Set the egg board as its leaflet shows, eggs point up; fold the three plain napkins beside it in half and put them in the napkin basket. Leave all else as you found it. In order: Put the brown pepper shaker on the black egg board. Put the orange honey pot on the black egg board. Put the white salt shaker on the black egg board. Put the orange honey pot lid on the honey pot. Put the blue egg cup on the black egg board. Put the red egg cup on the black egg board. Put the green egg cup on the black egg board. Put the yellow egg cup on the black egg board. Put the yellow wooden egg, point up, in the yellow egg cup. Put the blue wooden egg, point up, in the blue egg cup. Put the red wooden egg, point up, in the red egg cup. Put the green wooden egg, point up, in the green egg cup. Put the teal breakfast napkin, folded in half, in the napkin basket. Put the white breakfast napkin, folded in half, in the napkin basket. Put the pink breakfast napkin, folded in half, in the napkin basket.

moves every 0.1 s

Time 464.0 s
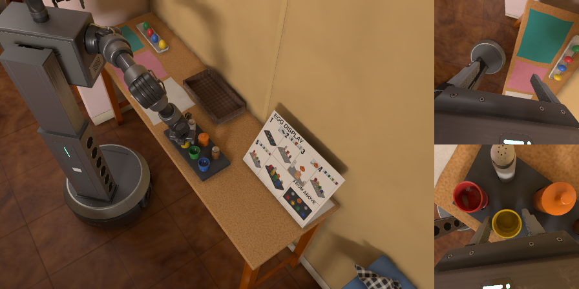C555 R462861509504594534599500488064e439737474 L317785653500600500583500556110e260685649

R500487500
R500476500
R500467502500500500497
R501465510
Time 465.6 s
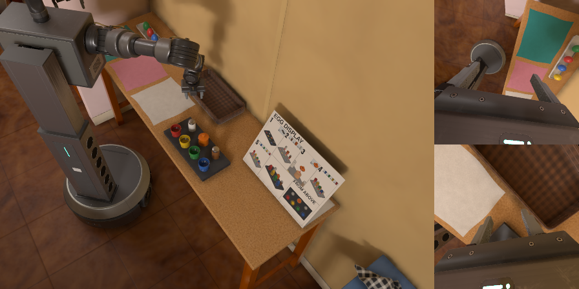C555 R471842565499598520600500507061e471727511 L317785653500600500583500556110e260685649

R488500550497493499500
R486500550497493499500
R487500550497494499500
R487500550497494499500
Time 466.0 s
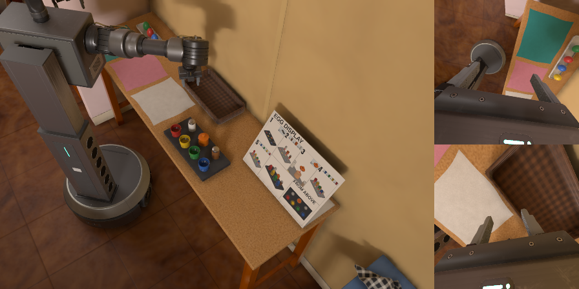C555 R466842586498599515599499517061e480739527 L317785653500600500583500556110e260685649

R487500550497493499500
R487500550497493499500
R486500550497493499500
R485500549496493499500e501535558
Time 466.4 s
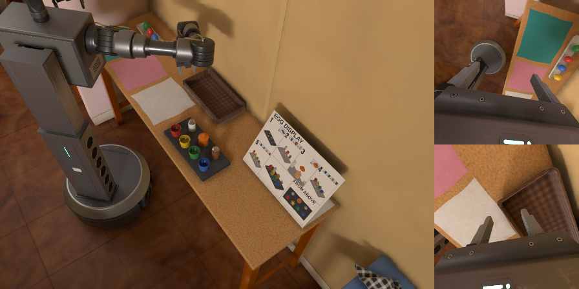C555 R460842608498599510596499527061e484757548 L317785653500600500583500556110e260685649

R484501548496493499500e497524560
R481501548498494499500e494512559
R480501544498495499500e492503555
R486500527e494498535
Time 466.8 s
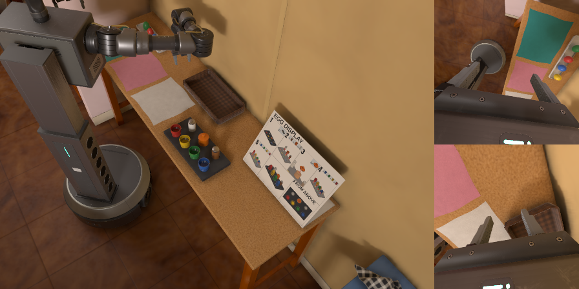C555 R453843626498600506594500535061e482763573 L317786653500600500583500556110e261685649

Re498499511
R500500499
hold
R499501502
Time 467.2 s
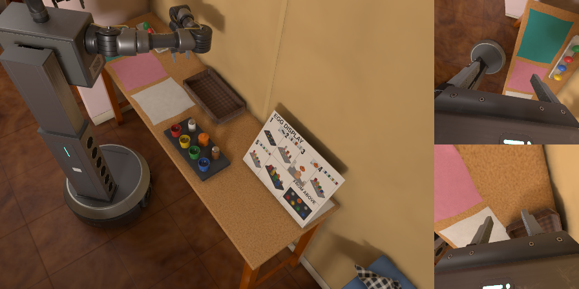C555 R451843630498600505593500536061e481763576 L317785653500600500583500556110e260685649

R488502519500498500500e494497523
R478502537499496500500e487493545
R473502546499495499500e481488556
R472502546499495499500e477485556
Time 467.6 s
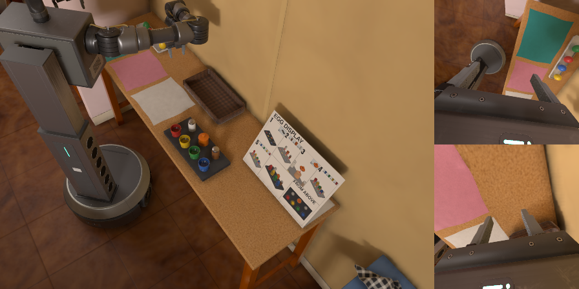C555 R443844643498600504591500541061e476761592 L317786653500600500582500557110e260685649

R473502544499495499500e474483553
R474502544499495499500e469481553
R475501544499496499500e467488547
R474501546499496499500e464495543
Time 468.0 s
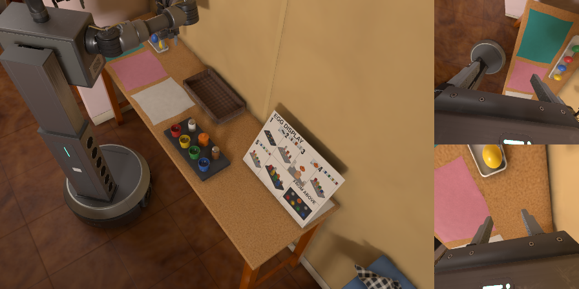C555 R432845662499600502588499547061e463754614 L317785653500600500583500556110e260685649

R473504545499495500500e461497543
R474504543499495500500e459495538
R479509536499496499500e461502532
R485517525500497499500e470510522
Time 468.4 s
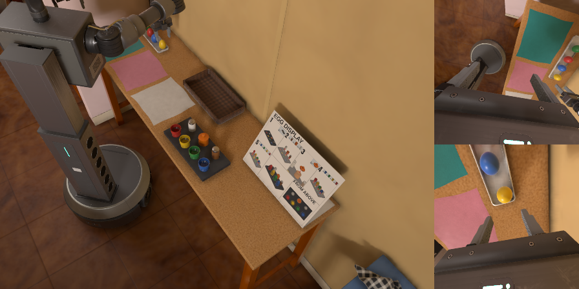C555 R421847680500600500585500553061e446753630 L316786653500600500583500556110e261685649

R491525514
R497527506
R500526501
R500521500
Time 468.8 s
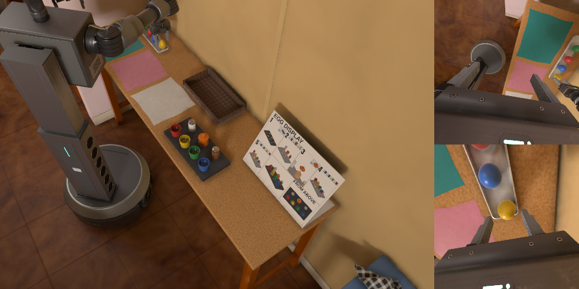C555 R419858684500600500584500554061e439761634 L317786653500600500583500556110e261685649

R500514499
R500508499
R500503500
hold
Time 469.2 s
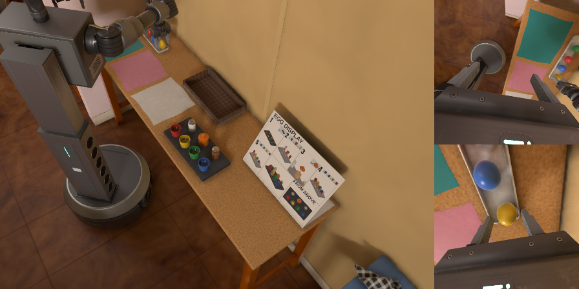C555 R419863684500600500584500554061e438764634 L316786653500600500583500556110e261685649

hold
hold
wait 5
R499500502500500500497
R499500504500500500496
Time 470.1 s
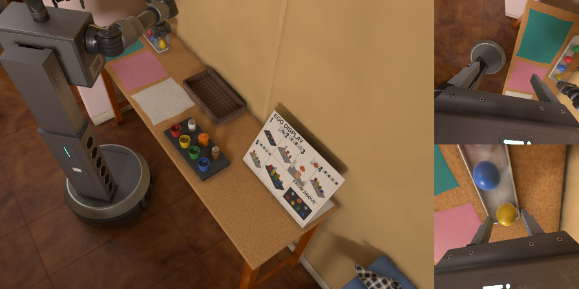C555 R419863684500600500584500554061e438764634 L317786653500600500583500556110e261685649

R499500504
R500500502500500500497
R500500500
hold
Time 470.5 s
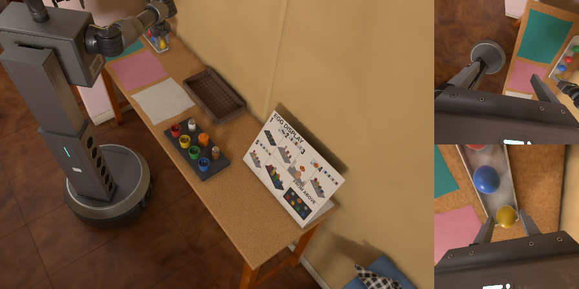C555 R419863685500600500584500554054e437764635 L316786653500600500583500556110e261685649

R500500499500500500497
hold
R500500500500500500497
hold
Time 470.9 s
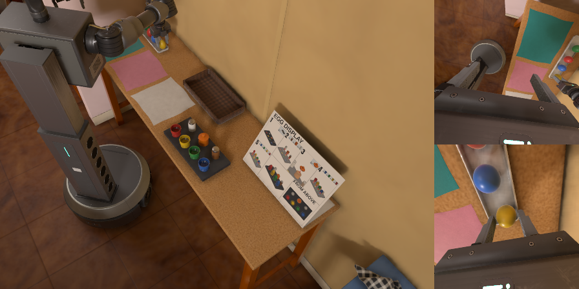C555 R419863685500600500584500554048e437764635 L317786653500600500583500556110e261685649

R500499500500500500497
hold
R500500500500500500497
R499500500
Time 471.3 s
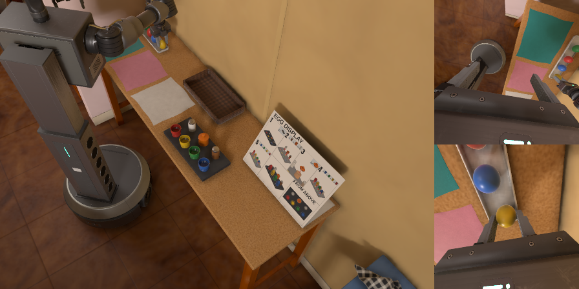C555 R419862685500600500584500554042e437764635 L317786653500600500583500556110e261685649

R499500500500500500497
hold
R500500500500500500497
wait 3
R500496500
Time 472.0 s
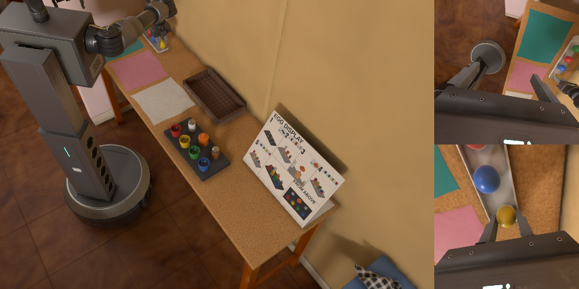C555 R419863685500600500584500554038e437764635 L317786653500600500583500556110e261685649

R500492500
R500484500
R500477499
R502470497
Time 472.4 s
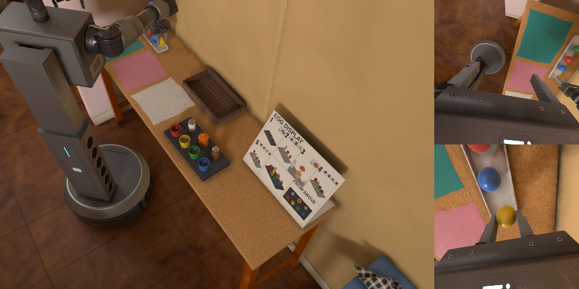C555 R419856685500600500584500554038e439760634 L317786653500600500583500556110e261685649

R504469493
R509473484e520478487
R516481473
R521490464
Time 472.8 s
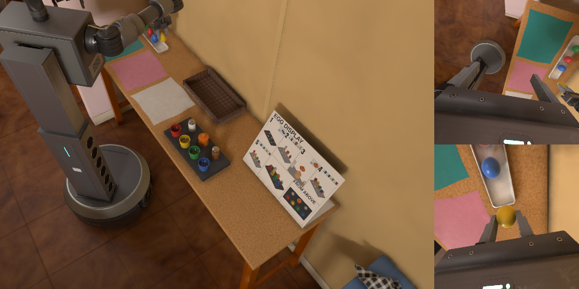C555 R423845679501600500584499554038e448751629 L316785653500600500583499557110e261684649

R524496459
R525497458
R525497457
R525497458
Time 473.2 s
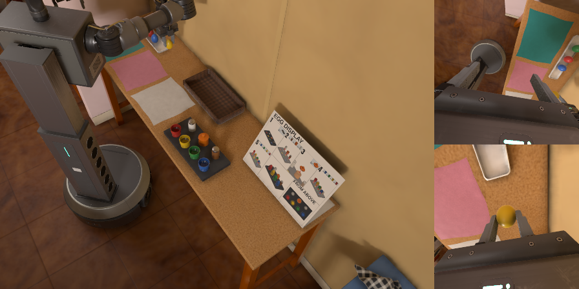C555 R433844661500600500584500554038e463750614 L317786653500600500583500556110e261685649

R525497458
R525498457
R525498457
R524498458e521496457
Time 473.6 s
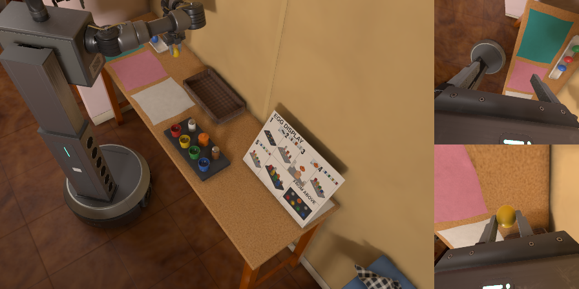C555 R444843643500600500584500554038e474750596 L317786653500600500583500556110e261685649

R525497457e518496455
R524497457
R523497458
R521498457
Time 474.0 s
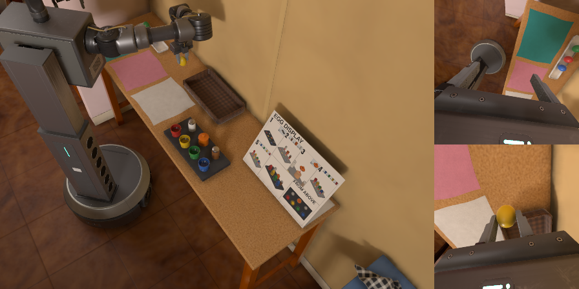C555 R455842625500600500584500554038e482749576 L317785653500600500583500556110e260685649

R520498455
R517498454
R515498454
R514498453
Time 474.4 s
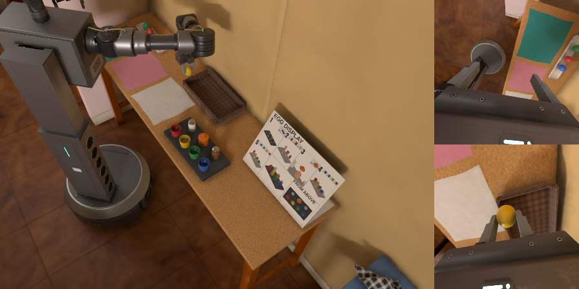C555 R463841605500600500584500554038e484751553 L317786653500600500583500556110e260685649

R514499453
R514499452
R512499456
R508499473
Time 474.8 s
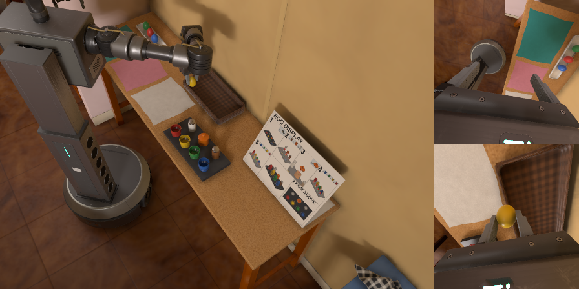C555 R469840585500600500584500554038e481753530 L317785653500600500583500556110e260685649

R503499490
hold
hold
hold
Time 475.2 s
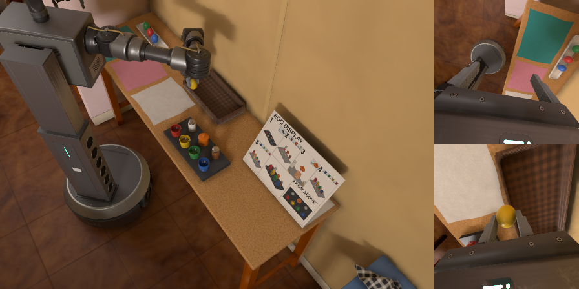C555 R469840583500600500584500554038e480753527 L317786653500600500583500557110e260685649

hold
hold
hold
R500500500
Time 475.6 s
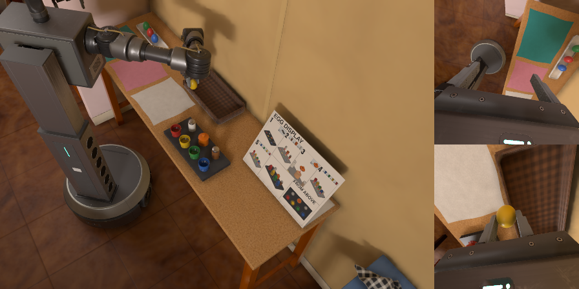C555 R469840582500600500584500554038e481753527 L317785653500600500583500556110e260685649

hold
hold
hold
R505499480e494495479
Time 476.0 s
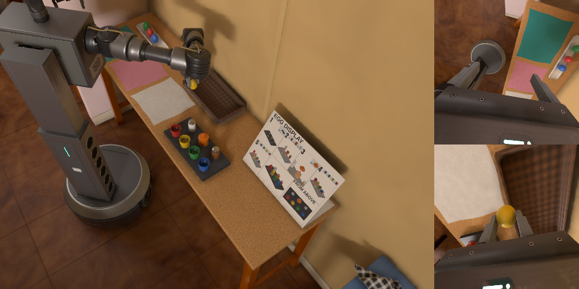C555 R470840582500600500584500554038e480753527 L317786653500600500583500556110e260685649

R511499461e486489459
R513499451e480480454
R511498451e479474458
R507498452e477478460
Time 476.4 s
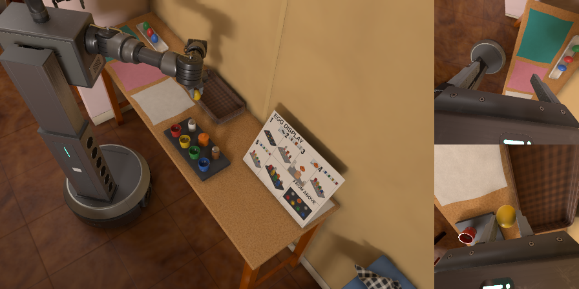C555 R475840561500600500584500554038e473746509 L317786652500600500583500556110e261685649

R501498454
R494499454
R489500452
R486500452e465493462
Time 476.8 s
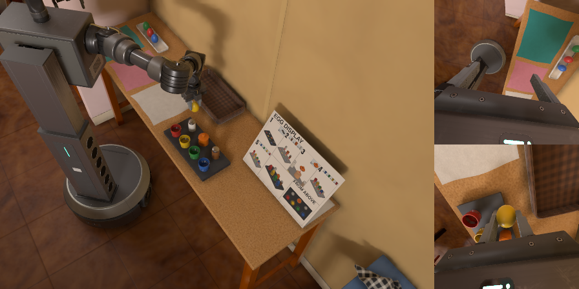C555 R472840542500600500584500554038e462740493 L317786653500600500583500557110e260685649

R485500452e461494461
R485500453e460494465
R486499454e460493470
R486500456e462489475
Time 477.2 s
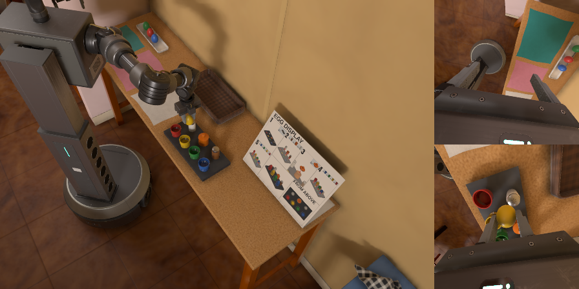C555 R466840521500600500584500554038e445737478 L317786653500600500583500556110e260685649

R487501459e469481484
R490503466e480480492
R493506474e489485497
R496511484e500492502
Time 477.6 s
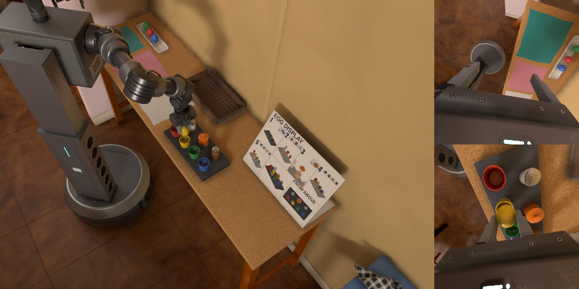C555 R462842508500600500584500554038e435730473 L316785653500600500583500557110e260685649

R499515492e507497505
R500512497e509499506
R500507498e507498505
R500503499e505498503
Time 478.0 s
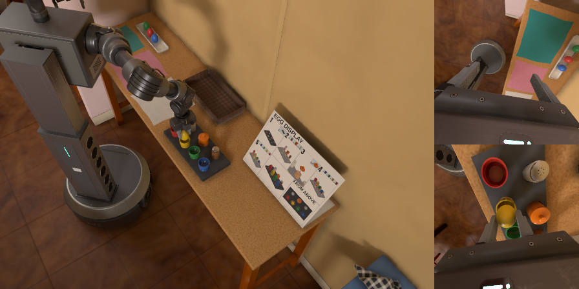C555 R462846506500600500584500554038e438729475 L317785653500600500583500556110e260685649

hold
hold
hold
hold
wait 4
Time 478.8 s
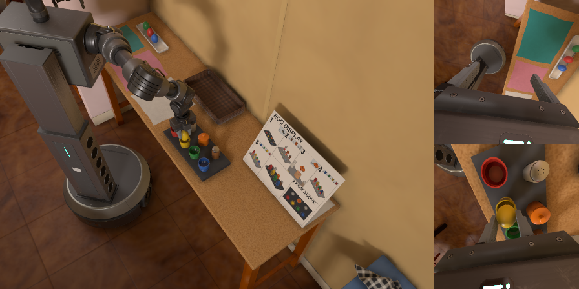C555 R462846506500600500584500554038e438729475 L317785653500600500583500556110e261685649

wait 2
R499501500
R498503500e505497504
R498504501e507496506
R499504501e506497505
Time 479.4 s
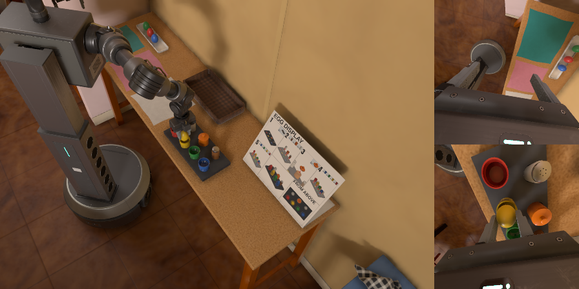C555 R462847506500600500584500554038e440728476 L317785653500600500583500556110e260685649

R500505500e505501503
R500505499
R500505500
R500505501
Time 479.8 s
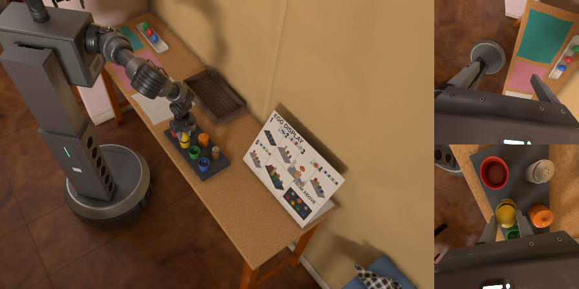C555 R462850506500600500584500554038e441729477 L317785653500600500583500556110e260685649

R500505500
R500504500
R500504500
R499504500
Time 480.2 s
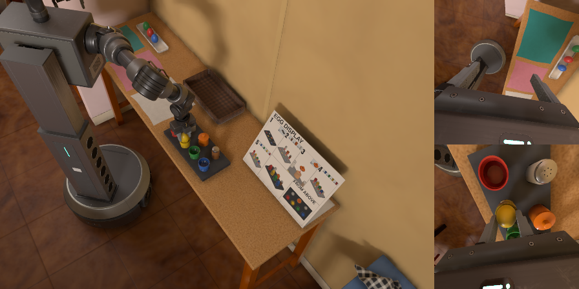C555 R462852507500600500584500554038e442731477 L317786653500600500583500556110e260685649

R499504500
R500504500
R500503500
R500502500
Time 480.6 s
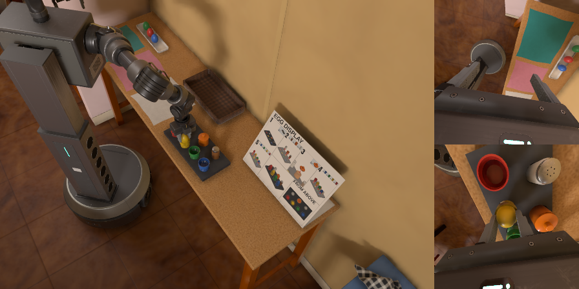C555 R462854507500600500584500554038e443732477 L317785653500600500583500556110e260685649

R500500500
hold
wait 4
R500500500500500500504
hold
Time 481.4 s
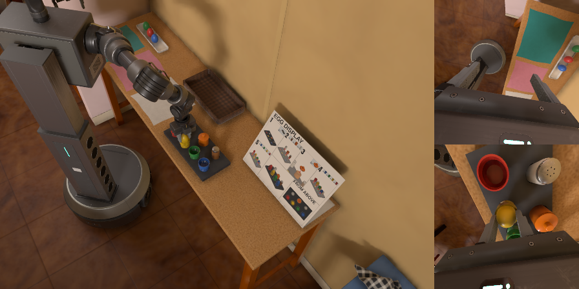C555 R462854507500600500584500554038e443732477 L317786653500600500583500556110e260685649

R500500500500500500510
hold
R499499500500500500506
R499498500
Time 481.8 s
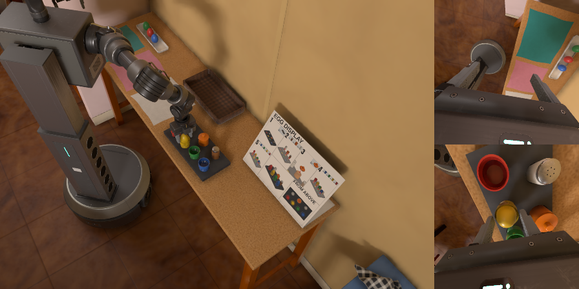C555 R462853507500600500584500554054e443732477 L317785653500600500583500556110e260685649

hold
R500499500
hold
hold
R500494500
